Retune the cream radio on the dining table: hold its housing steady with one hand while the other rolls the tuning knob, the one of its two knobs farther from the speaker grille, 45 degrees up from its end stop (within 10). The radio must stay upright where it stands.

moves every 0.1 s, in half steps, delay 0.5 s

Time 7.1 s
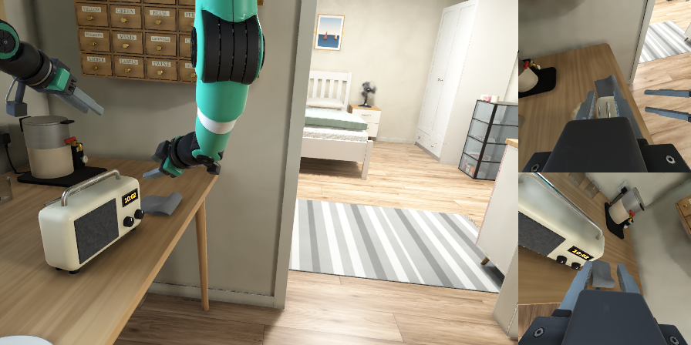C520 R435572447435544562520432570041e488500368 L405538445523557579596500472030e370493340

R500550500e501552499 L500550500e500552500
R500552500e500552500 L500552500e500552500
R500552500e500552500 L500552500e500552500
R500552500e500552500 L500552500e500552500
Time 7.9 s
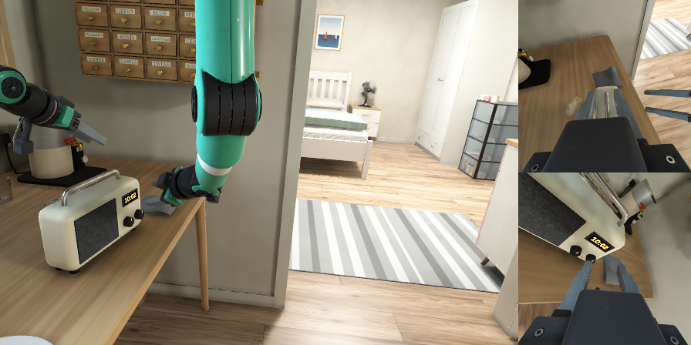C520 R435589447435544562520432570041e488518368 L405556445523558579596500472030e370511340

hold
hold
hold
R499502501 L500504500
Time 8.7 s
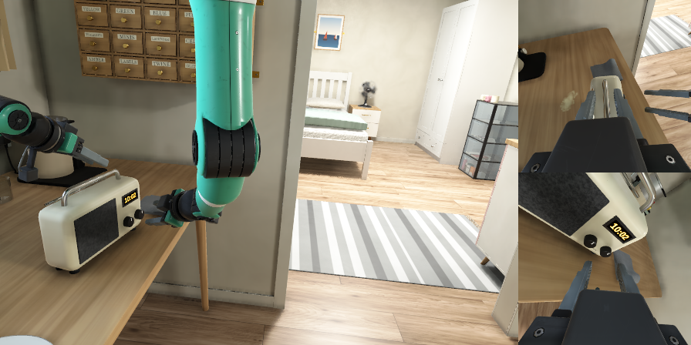C520 R435602447435544561520432570041e489532367 L405568445523557579596500472030e370525340

R455530543 L497552486486500503500
R457528541 L497554486486500503500
R463524531 L498548487489500503500
R473520524 L497538489492500503500
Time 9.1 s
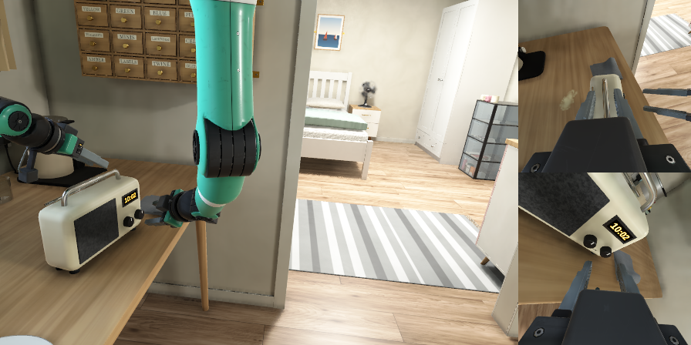C520 R434602448435544562520432570041e489532369 L405570444523558578596500472030e370525340

R482514516 L499528493
R487510510 L499520496496500501500
L501512499
L500510497
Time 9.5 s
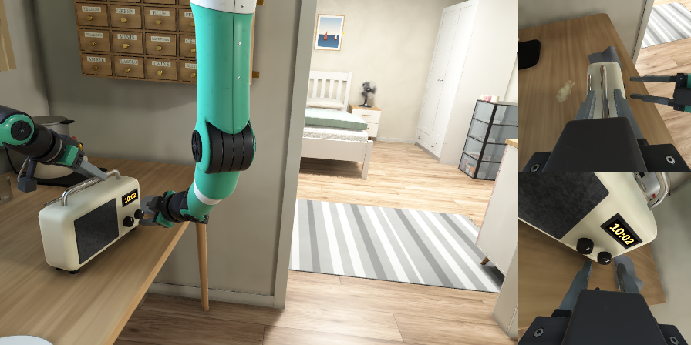C520 R427607455435544562520432570041e486535380 L405578442521564574596500472030e370525341

hold
R500500500
hold
hold
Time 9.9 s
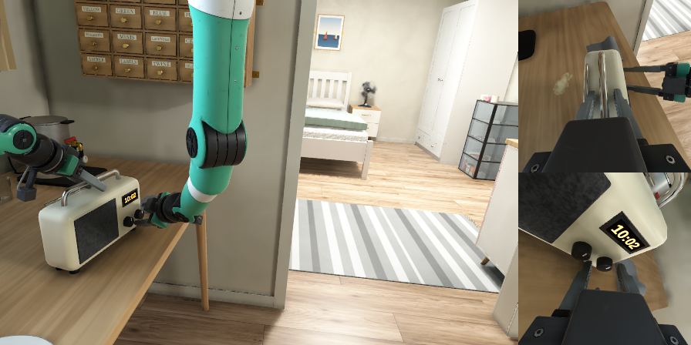C520 R423609459435544562520432570041e483535387 L404583441520567572596500472030e370526342

R501500499500500500460 L500510497497500500471
hold
hold
hold
R500500500
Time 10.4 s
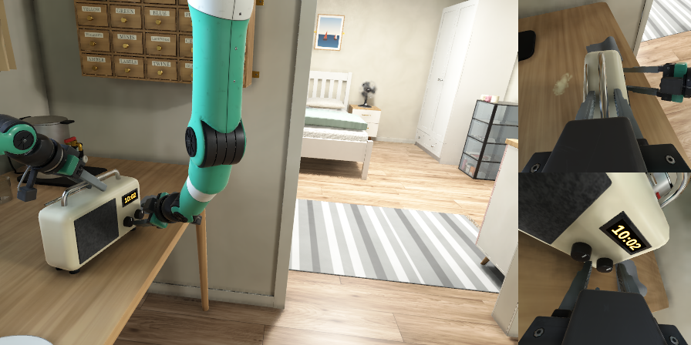C520 R423610459435544562520432570041e483535388 L405583441521567572596500472030e370526342

hold
R500500500499500501500
R500500500492500503500
R499500499483500506500
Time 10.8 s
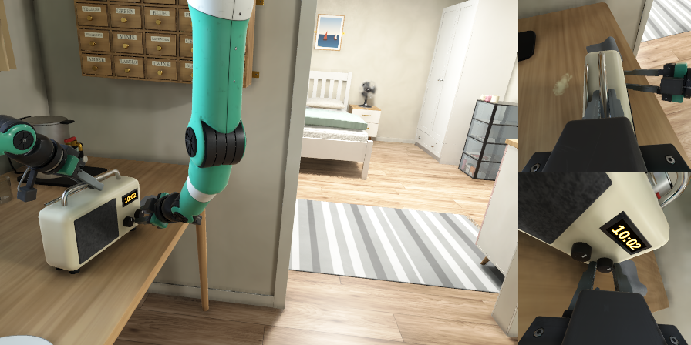C520 R423610459435544561520432570027e483535387 L404583441521566572596500472012e370526342

R499500499472500509500
R499500499465500510500
R499500499460500512500
R499500499459500513500
R499500499458500512500
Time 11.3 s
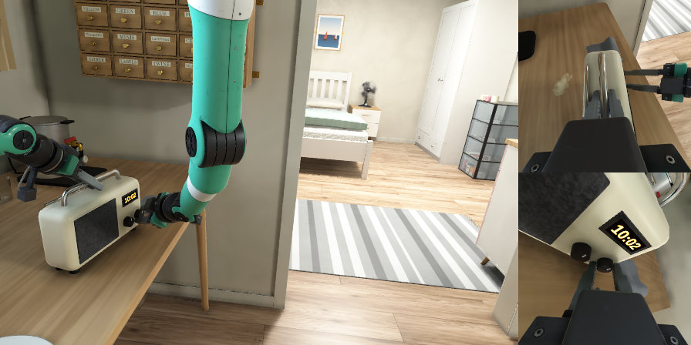C520 R423610459434545560520434572027e483535387 L404583441521566572596500472012e370526342

R499500499458500512500
R499500499458500512500
R499500499459500513500
R499500499458500512500
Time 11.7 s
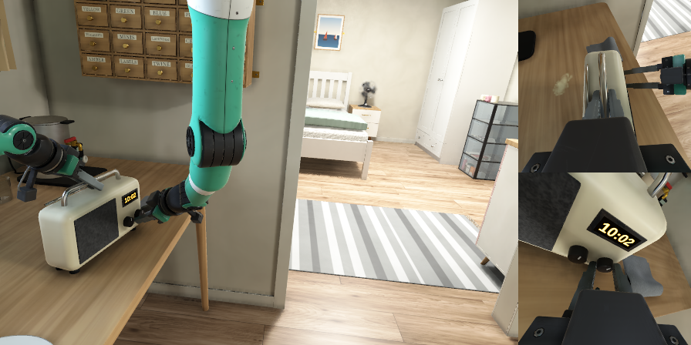C520 R423610459432553550524451584027e483535387 L404583441521566572596500472012e370526342

R499500499460500512500
R499500499466500509500
R499498499473500507500
hold
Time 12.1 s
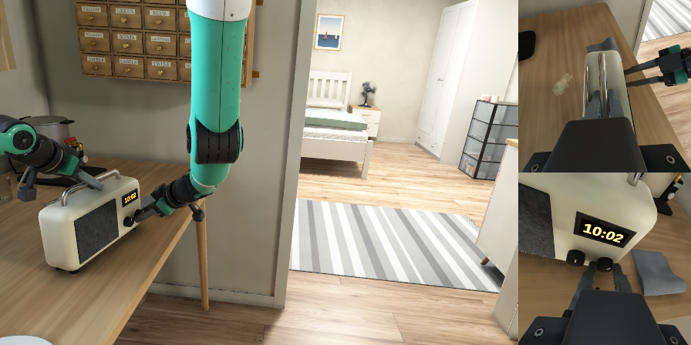C520 R423610459428559536527475593027e482535390 L404583441521566572596500472012e370526342

R500498500492500503500
hold
hold
hold
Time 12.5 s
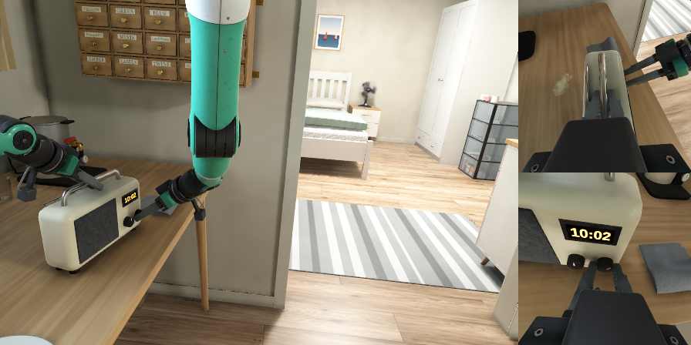C520 R423610458424561523528498596027e481535397 L405583441521566572596500472012e370526342

R500498500501500501510 L500510497496500501517
R500498500501500501508
hold
hold
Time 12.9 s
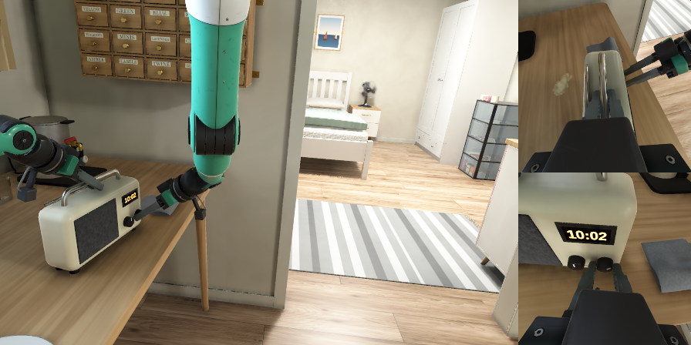C520 R423610458423561520528504596027e480534400 L405583441521566572596500472012e370526342

hold
R500500500
R506498497 L500500497500500500500
R513492496 L501482501503500500500
R528478491 L504452510508500497500
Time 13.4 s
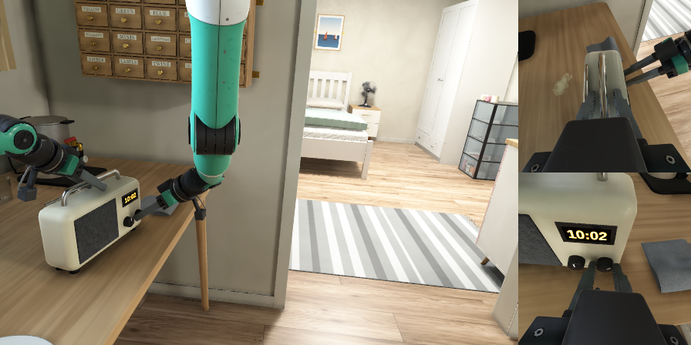C520 R423610458423561520528503596027e480534400 L405583441521567572596500472029e370526342

R547464487 L507416521517500494500
R562452483 L509396528527500493500
R571446480 L507384532534500491500
R569446481 L509384534540500488500
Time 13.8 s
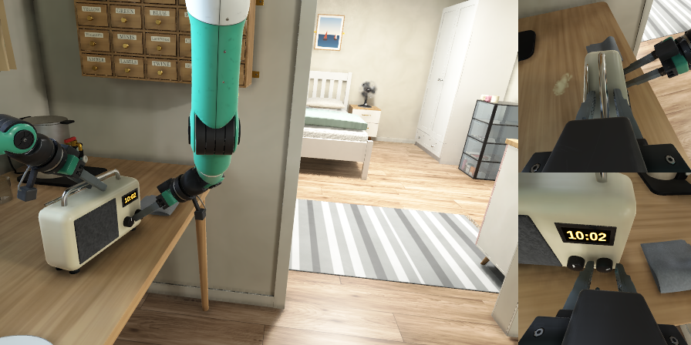C520 R423610459423560520528503596035e480534400 L404583441521567572596500472029e370526342

R568446482 L509386534541500487500
R561454484 L507400527538500490500
R551462488 L504416521531500491500
R534474491 L503442514523500494500
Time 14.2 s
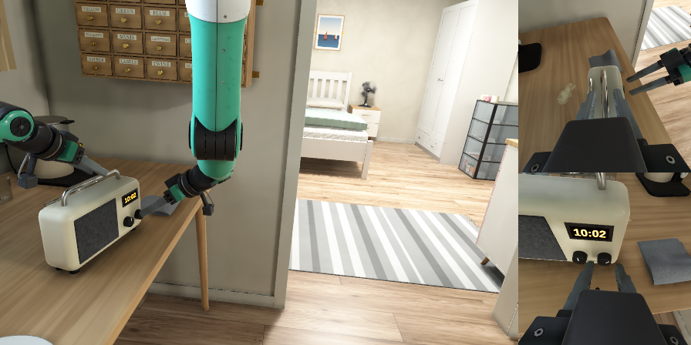C520 R430605457423560520528503596035e482535393 L405572443522560577596500472029e369525340

L500468508
R507494499
hold
L500500500
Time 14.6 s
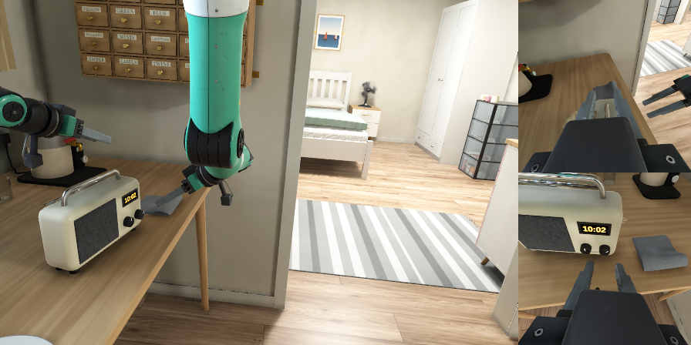C520 R442595453423560520528503596035e482535386 L407553449526540588596500472029e368523338

hold
hold
hold
hold
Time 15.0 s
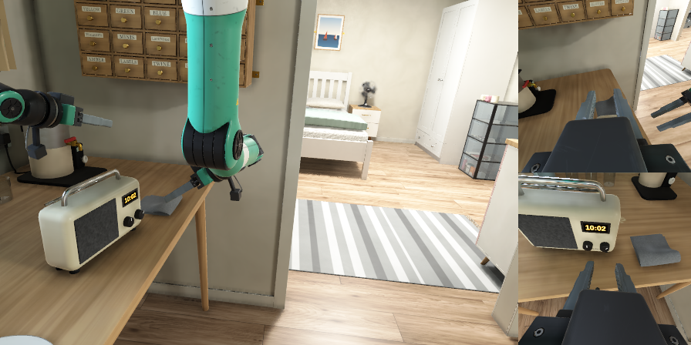C520 R446592452423560520528503596035e482535385 L407545451527531591596500472029e368523338

hold
hold
hold
hold
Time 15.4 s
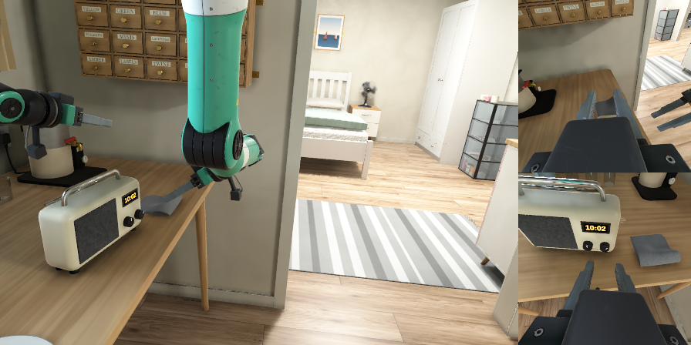C520 R446592452423560520528503596035e482535385 L407545451527531591596500472029e368523338

hold
hold
hold
hold
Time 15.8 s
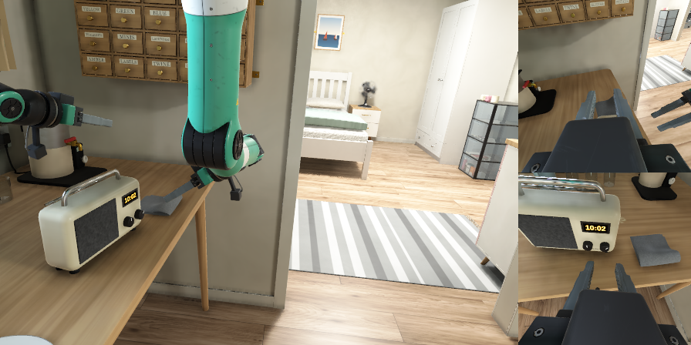C520 R446592452423560520528503596035e482535385 L407545451527531591596500472029e368523338

hold
hold
hold
hold
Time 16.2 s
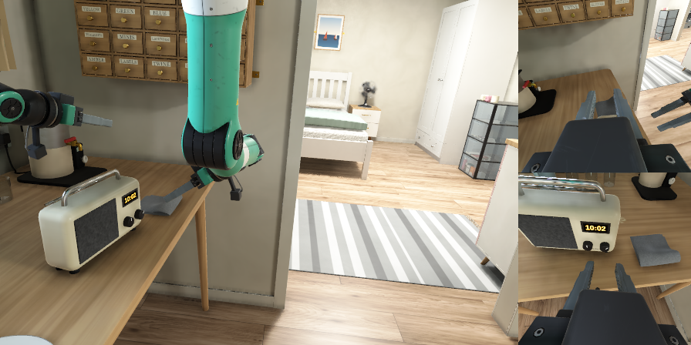C520 R446592452423560520528503596035e482535385 L407545451527531591596500472029e368523338

done
